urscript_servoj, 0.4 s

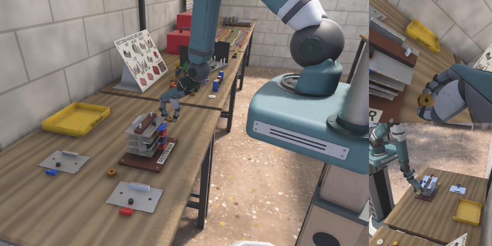R joints 3 44 132 -32 0, 501 -6 88, 0 0 -100, 100 -5 0, 21, tips 16 24 124, 24 60 125, 6 59 125. Torso joints 763. Base. Camera -27 687 552, 48 -73 -49, -83 -56 2
servoj([0.0477, 0.7610, 2.2969, -0.5593, 0.0071])
rq_move(200)
set_thumb([0.016, 0.024, 0.124])
set_index([0.024, 0.060, 0.125])
set_middle([0.006, 0.059, 0.125])
set_torso([0.763])
set_base([0.000, 0.000, 0.0000])

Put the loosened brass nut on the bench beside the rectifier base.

servoj([0.0891, 0.9689, 2.2082, -0.6784, 0.0019])
rq_move(240)
set_thumb([0.017, 0.043, 0.119])
set_index([0.022, 0.048, 0.121])
set_middle([0.006, 0.049, 0.121])
set_base([0.000, 0.000, -0.0001])
